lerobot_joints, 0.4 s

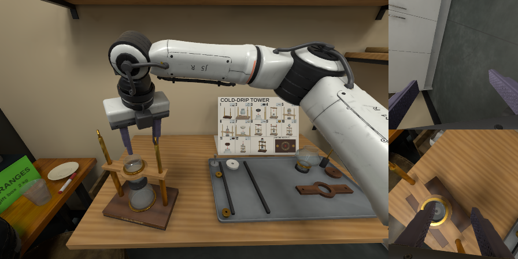R joints 114 20 -94 89 -86 84 62, 538 -46 1124, 36 5 -93, 13 -99 0, 64. L joints -54 5 -25 46 104 -43 -83, -319 -28 602, -19 -84 -50, -20 54 -82, 128. Torso joints 386. Base. Head -24 30. Camera 152 -37 1381, 79 -36 -50, -41 -91 0
{"right_j1.pos": 114.5, "right_j2.pos": 20.3, "right_j3.pos": -94.3, "right_j4.pos": 89.2, "right_j5.pos": -85.8, "right_j6.pos": 84.5, "right_j7.pos": 61.6, "right_grip.pos": 50, "left_j1.pos": -54.1, "left_j2.pos": 4.5, "left_j3.pos": -25.1, "left_j4.pos": 45.8, "left_j5.pos": 104.2, "left_j6.pos": -43.4, "left_j7.pos": -83.4, "left_grip.pos": 100, "t1.pos": 386.3, "forward.pos": 0.0, "left.pos": 0.0, "turn_left.pos": 0.0, "pan.pos": -24.3, "tilt.pos": 29.8}

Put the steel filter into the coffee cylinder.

{"right_j1.pos": 110.3, "right_j2.pos": 29.0, "right_j3.pos": -95.1, "right_j4.pos": 82.2, "right_j5.pos": -83.0, "right_j6.pos": 87.3, "right_j7.pos": 44.9, "right_grip.pos": 29, "left_j1.pos": -54.1, "left_j2.pos": 4.5, "left_j3.pos": -25.1, "left_j4.pos": 45.8, "left_j5.pos": 104.2, "left_j6.pos": -43.4, "left_j7.pos": -83.3, "left_grip.pos": 100, "t1.pos": 386.3, "forward.pos": 0.0, "left.pos": 0.0, "turn_left.pos": 0.0, "pan.pos": -24.2, "tilt.pos": 29.9}
